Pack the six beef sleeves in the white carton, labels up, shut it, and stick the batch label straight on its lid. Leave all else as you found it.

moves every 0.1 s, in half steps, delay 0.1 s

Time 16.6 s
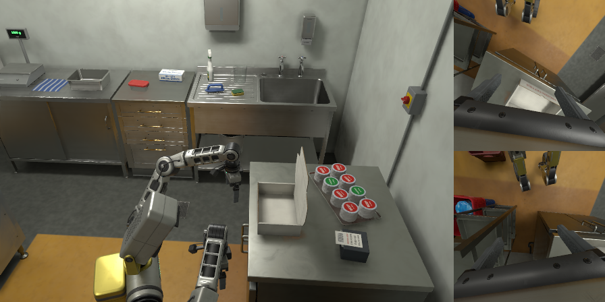C536 R496776435500600500474500596110e483735365 L508759524500600500473500596110e441728532

hold
R500494500 L500494500
R500480500e500482500 L500480500e500482500
R500464500e500464500 L500464500e500464500
R500452500e500454500 L500452500e502454498
R500450500e498454502 L500450500e502456498
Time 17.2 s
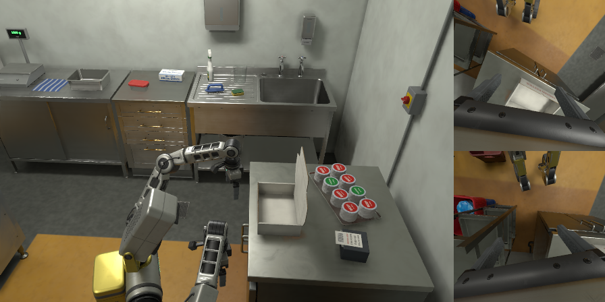C536 R496769435500600500474500596110e483728365 L508752524500600500473500596110e441722531

R500452500e498456502 L500452500e502458498
R500458500e500460500 L500458500e500458500
R500468500e502462498 L500468500e497458504
R500484500e502472498 L500484500e495470507
hold
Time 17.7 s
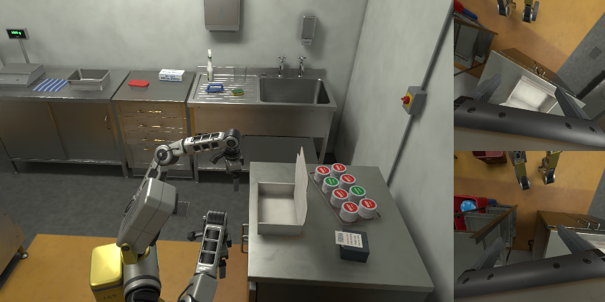C536 R496759435500600500473500596110e483718365 L508742524500600500473500596110e441712532

hold
hold
hold
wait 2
B499500501
B497500503
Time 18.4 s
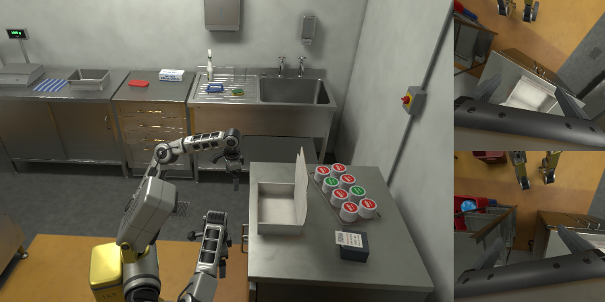C536 R496760435500600500473500596110e483718365 L508743524500600500473500596110e440712532

B496500504
B495500505
B494500506
B493500507
B493500508
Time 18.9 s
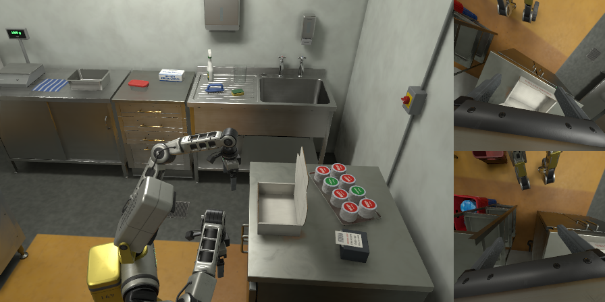C536 R495760436500600500472500596110e482718366 L505743525500600500472500596110e437712532

B492500509
B491500510
B490500511
B490500511
B490500511
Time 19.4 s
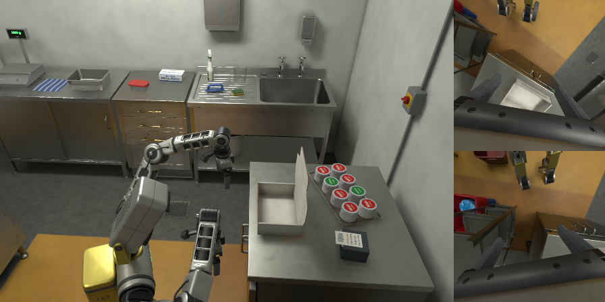C536 R490760438500600500468500595110e480718367 L497743528500600500468500595110e428712531

B489500511
B489500512
B489500512
B490499512
B490499511
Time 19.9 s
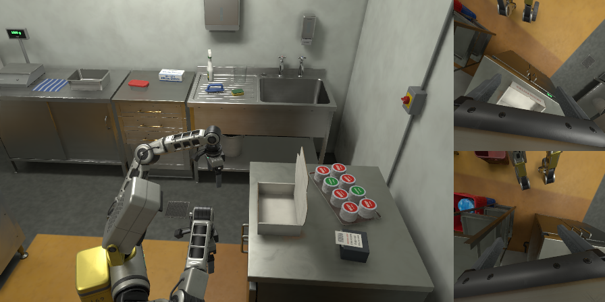C536 R484760439500600500464500593110e478718369 L487743530500600500464500593110e418712530

B490500511
B490500510
B491500510
B491500509
B492500508
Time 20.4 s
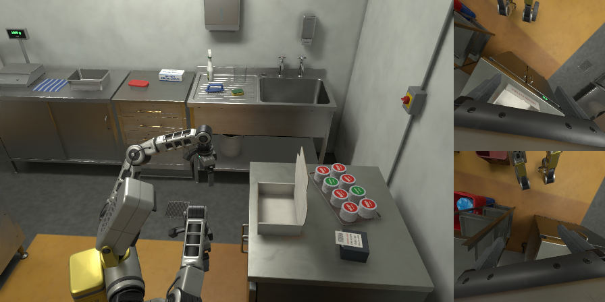C536 R480760441500600500461500592110e476718370 L479743531500600500461500592110e410712529

B493500507
B495500507
B495500506
B496500504
B497500502
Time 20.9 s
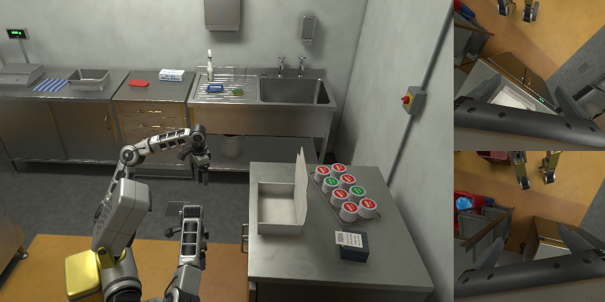C536 R477760441500600500458500591110e475718370 L474743532500600500458500591110e405712528

B499500501
hold
hold
hold
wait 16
B502500502
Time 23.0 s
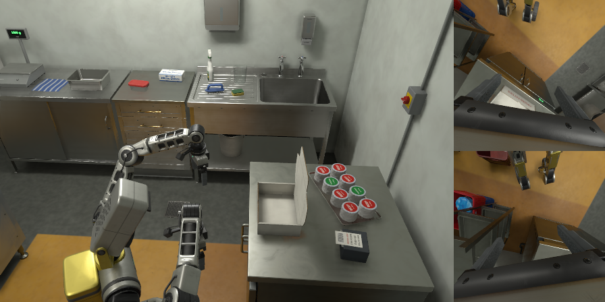C536 R476760441500600500458500591110e475718371 L473743532500600500458500591110e405712528

B505500508
B509500515
B513500521
B517501528
L500500502 B522501534
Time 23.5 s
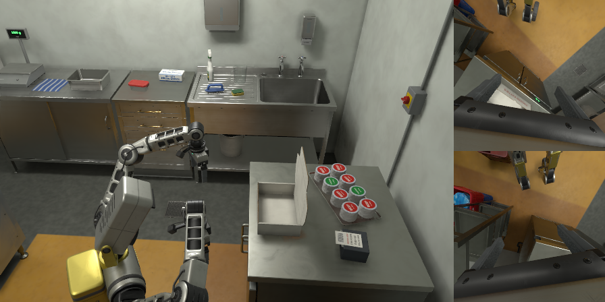C536 R480760449500600500453500588110e483718378 L472742539500600500453500588110e404712531

B526501540
B529501546
R500500502 B532501552
L498500500 B535502557
B539502562
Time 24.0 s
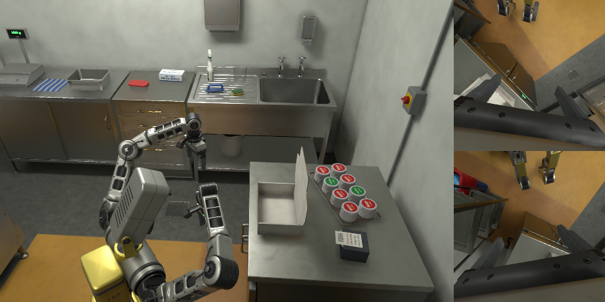C536 R490759472500600500438500578110e505718403 L466742559500600500438500578110e401712540

B542503567
L500502502 B544503571
B546503574
B548503577
L498500500 B550504580
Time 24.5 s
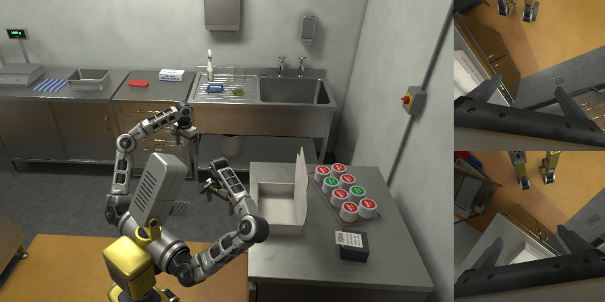C536 R497759510500600500419500559110e530718447 L450743588500600500419500559110e393712551

B552504583
R498500502 B553504585
B554504586
B554504586
B554504586
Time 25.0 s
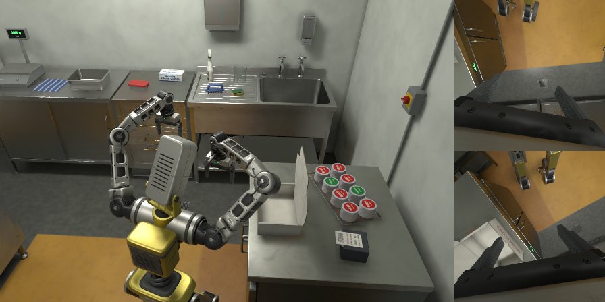C536 R492760555500600500405500531110e543718506 L423743614500600500405500531110e380712562

B554505586
B553505586
B552504585
B551504582
B550504580
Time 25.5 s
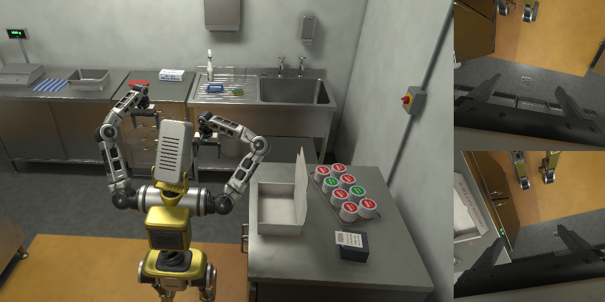C536 R473760596500600500400500500110e536718565 L389743631500600500400500500110e364712568

B548503577
B546503574
B544503570
B541502566
L500500500 B538502561
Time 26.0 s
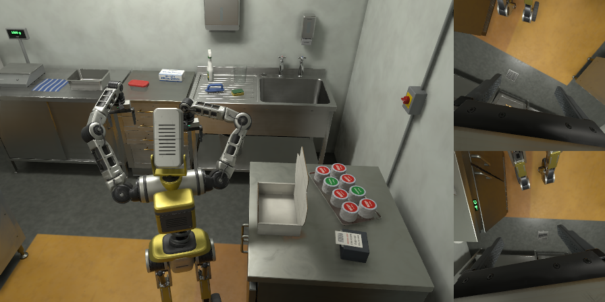C536 R447760626500600500404500473110e516718612 L357743637500600500404500473110e350712569

B535502556
B532502550
L500500500 B528501545
B524501539
B521500533
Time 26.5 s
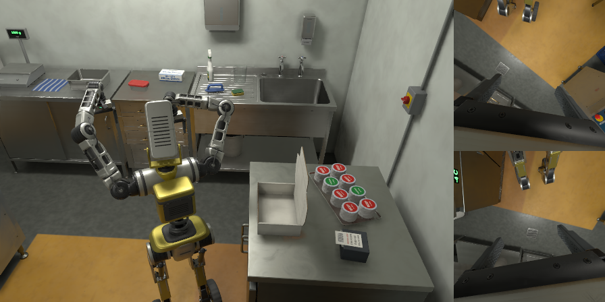C536 R425760641500600500410500456110e496718640 L335743636500600500410500456110e340712568

R502500498 B517500527
R502500500 B513500521
B508500514
L502498500 B504500507
R502500500
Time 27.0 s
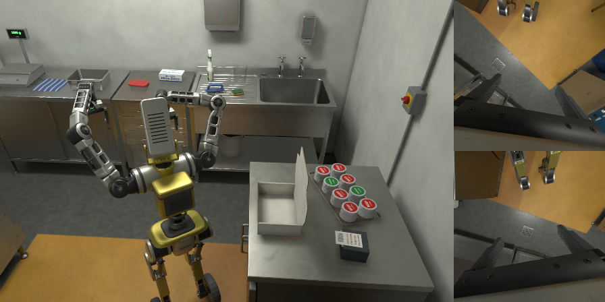C536 R417760645500600500413500450110e488718650 L327743634500600500413500450110e337712567

L502500502
hold
R500500500
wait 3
B502500497
B506500493
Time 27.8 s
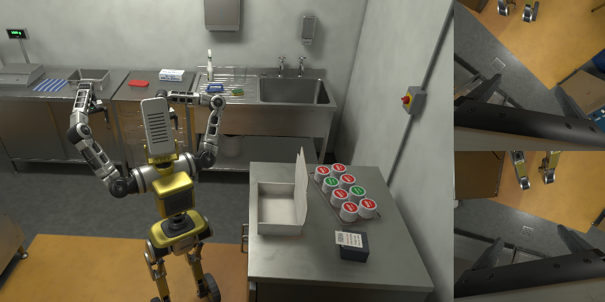C536 R417759645500600500413500451110e488718650 L328743635500600500413500450110e337712567

B511500488
B515500484
B519500479
B523499474
L500500502 B527499470
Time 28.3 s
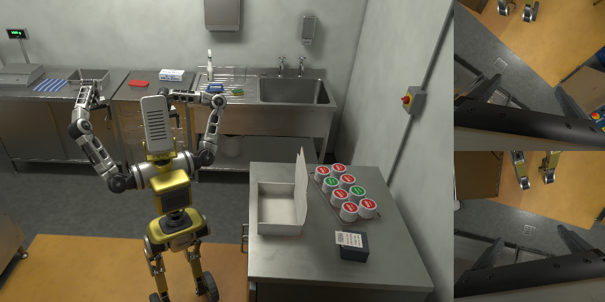C536 R419759653500600500410500456110e490718653 L329742649500600500410500456110e334712581

B531499466
B534499461
B538498457
R502500502 L502500502 B542498453
B545498449
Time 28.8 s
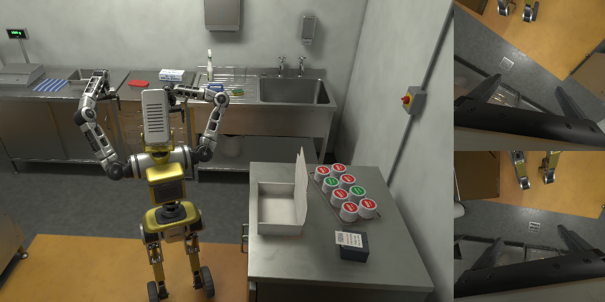C536 R425759671500600500405500470110e495718661 L335742680500600500405500470110e330712613

B549498445
B552497442
B555497439
B557497435
B560496432
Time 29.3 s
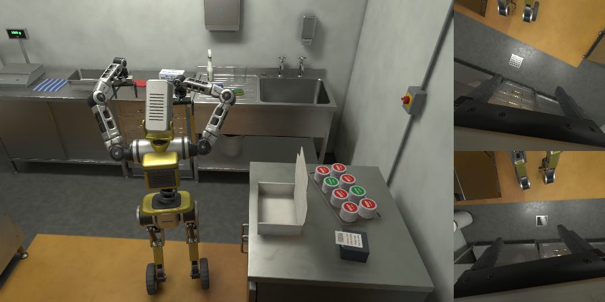C536 R438759696500600500400500492110e504718670 L352742724500600500400500492110e332712659

B563496429
L502500502 B566496427
B568495424
B569495422
L504500500 B571495420
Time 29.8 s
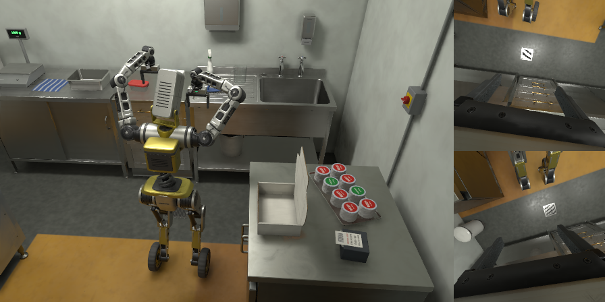C536 R461759722500600500402500519110e518718679 L387743773500600500402500519110e350712715

R502500498 B573494418
B574494417
B575494415
B576494414
B576494414
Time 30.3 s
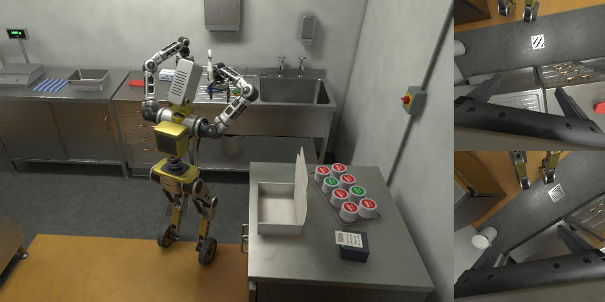C536 R495759742500600500413500549110e536718684 L440743813500600500413500548110e387712770

B577494414
B577494413
B577494413
B577494413
B577494414
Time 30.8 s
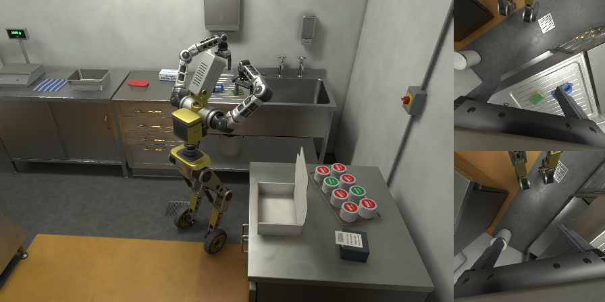C536 R535759751500600500433500574110e555718683 L505743836500600500432500574110e442712812

B576494415
B574494416
B573494417
B572494418
B571495420
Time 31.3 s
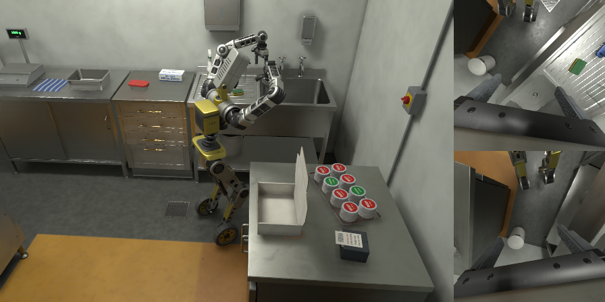C536 R574759747500600500459500591110e572718676 L572743837500600500458500591110e504712833

B569495423
B567496425
B565496427
B562496430
B560496433
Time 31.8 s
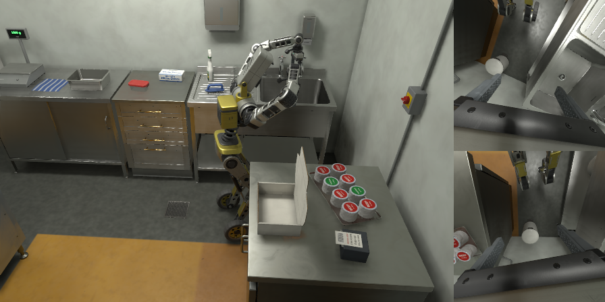C536 R607760733500600500485500599110e585718665 L629743820500600500485500599110e563712836

B557497436
R500500500 B554497439
B551497443
L498500500 B548497446
B544498450
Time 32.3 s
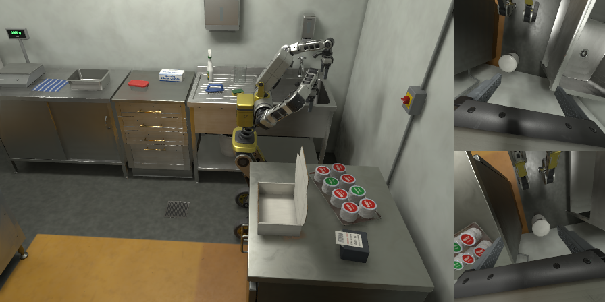C536 R629760716500600500507500600110e594718655 L670743796500600500507500600110e609712826

B540499454
B537499458
B534499462
B530499467
B526499471
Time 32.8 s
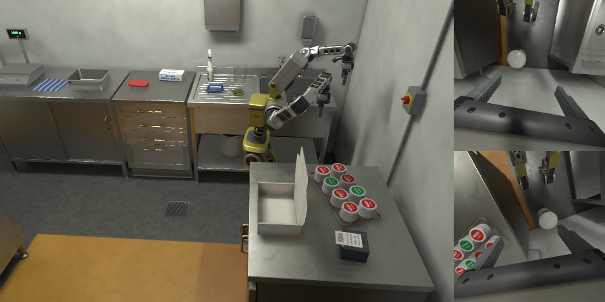C536 R642760702500600500522500597110e597718647 L695743775500600500522500598110e639712814

L498498502 B521499476
B517500480
B513500485
R500500504 L499500504 B510500489
R500500502 B506500494
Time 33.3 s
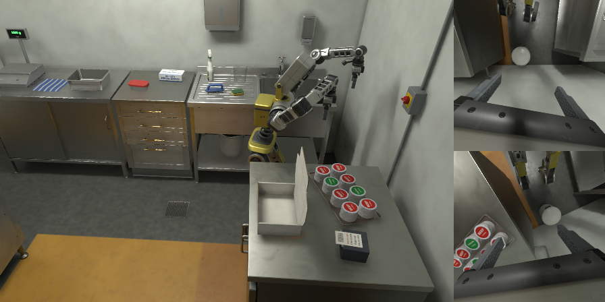C536 R647760695500600500529500596110e599718643 L705743764500600500529500596110e651712807

hold
hold
hold
hold
hold
R514500484513512504486
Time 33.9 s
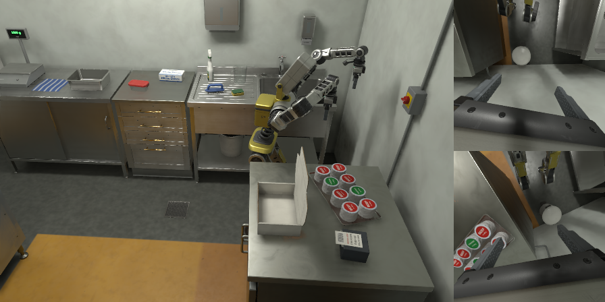C536 R647760695500600500529500596110e599718643 L705743764500600500529500596110e652712806

R530500464525526509500
R543506440538540513500
R549512427545550519500
R550520417545554521500e495554456
R552526413543554523500e495550462
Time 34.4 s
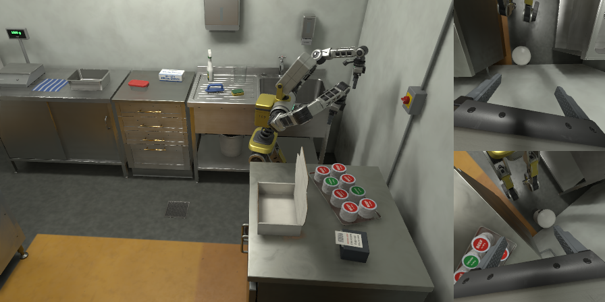C536 R657761681493595530559479578096e599730632 L705743764500600500529500596110e652712806

R549530409541556523500e498550468
R549534405539558523500
R550538399537560524500
R552540395535562522500
R553542391530564518500
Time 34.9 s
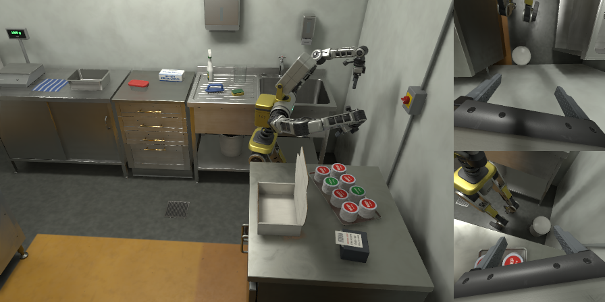C536 R670770656501576565593476527096e600744625 L705743764500600500529500596110e652712806

R553544387526566517500
R552546383524568515500e513536492
R550546383520568516500e520532498
R546546385516570516500e518526500
R543544388512570517500e520528502
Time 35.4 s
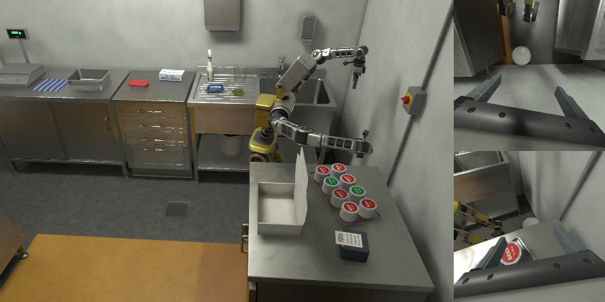C536 R684782625533562571593493463096e604753623 L705743764500600500529500596110e652712806

R537542389508572519500e520526500
R533542393505572522500
R528540400501570522500
R520540403499570524500
R515536406497570525500
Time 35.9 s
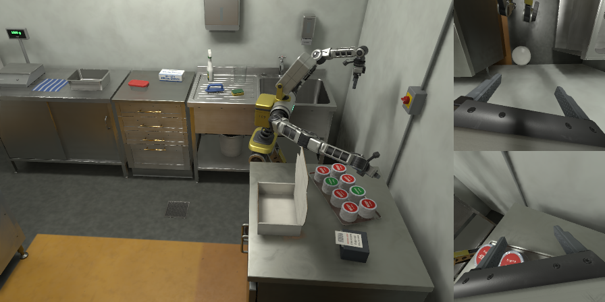C536 R692793597560567544551510415096e608759624 L705743764500600500529500596110e652712806

R509534408495570525500
R499532413493570523500e496502497
R490528417491572523500e489500493
R474522419491572521500e477494493
R463516426488568518500e472486489
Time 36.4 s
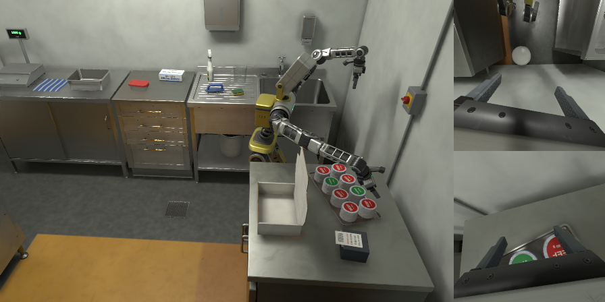C536 R691802573557582500486510402096e608759624 L705743764500600500529500596110e652712806

R457510443488556514500e464488486
R461502462491542509500e466492488
R475500481495524505500
hold
hold
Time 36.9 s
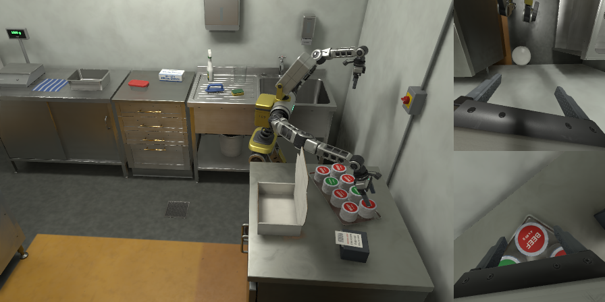C536 R682804562545586474449500414096e601757621 L705743764500600500529500596110e652712806

R500500500
R500504500
R502526504
R505552507
R503562506
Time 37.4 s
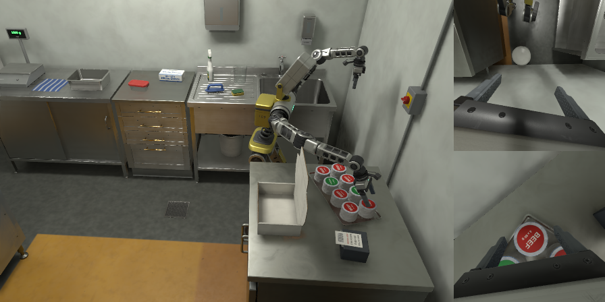C536 R682806562545586474449500414096e601758621 L705743764500600500529500596110e652712806

R500554502
R500532500
R500512502
hold
hold
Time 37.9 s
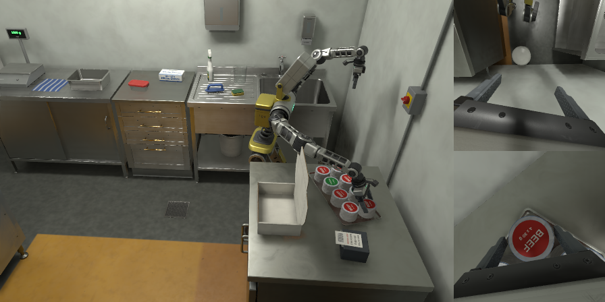C536 R683817563545586474449500414096e601762620 L705743764500600500529500596110e652712806

R500502498500500500483
hold
hold
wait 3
R500498498
R500478498
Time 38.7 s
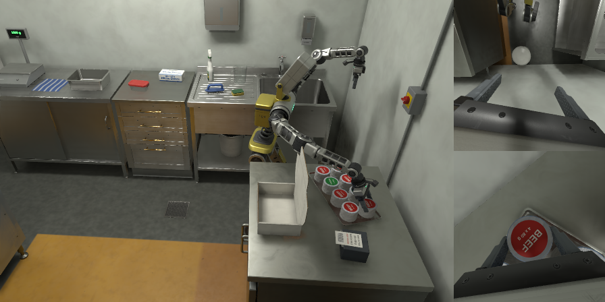C536 R683817563545585473449500414082e601762620 L705743764500600500529500596110e652712806

R500452500
R500422502
R497404508500500500500
R487406526500500502500
R475416545498500502500
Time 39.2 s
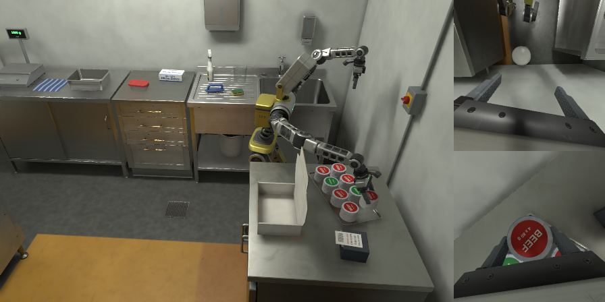C536 R682799566544586474449499414082e598754621 L705743764500600500529500596110e652712806

R458434566499500504500e424480485
R446448585499498504500e411492485
R434462599499498504500e404512486
R421470609499498506500e412530487
R411476608501500508500e418538492
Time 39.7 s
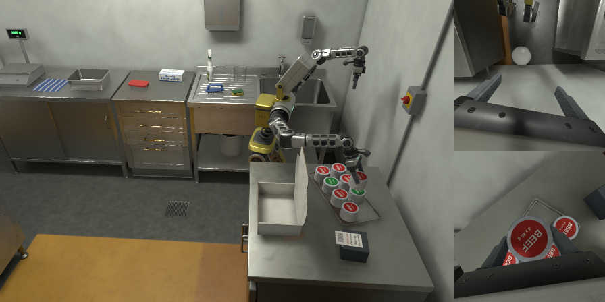C536 R666786588540587472450495413082e575754617 L705743764500600500529500596110e652712806

R406482606501500508500
R400490603503500510500
R395492600503500510500
R388496592507500511500
R386498587510502513500
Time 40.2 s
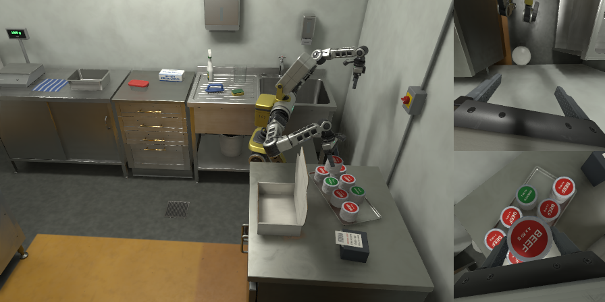C536 R640783614533591474450493413082e559767617 L705743764500600500529500596110e652712806

R407500564509502511500
R440500536507502507500
R464500519507502505500
R470500516505500505500
R470500516505500505500
